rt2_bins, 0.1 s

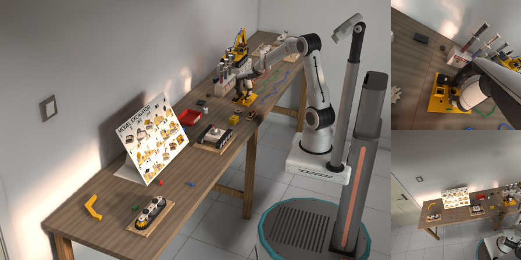R 559 -370 30, -1 -1 -100, 90 -45 0, 24, tips 22 41 176, 33 85 178, 9 86 177, -14 57 84, -30 58 75. Base. Camera -154 2231 1447, 31 -79 -53, -93 -37 0

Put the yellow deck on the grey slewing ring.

0 128 130 138 128 128 119 237 128 128 128 128 128 128 128 128 128 128 128 128 128 128 127 128 128 128
